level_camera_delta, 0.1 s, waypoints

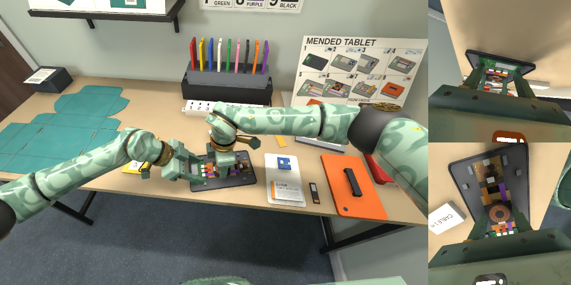R 23 512 309, -1 100 1, 14 1 -99, 53. L -52 514 300, 66 74 10, -14 0 99, 64. Base. Head -4 52. Camera 536, 0 78 62, 100 0 0

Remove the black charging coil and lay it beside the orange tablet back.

R500497501499500499490 L499512499500500502500 B500501500 E505500
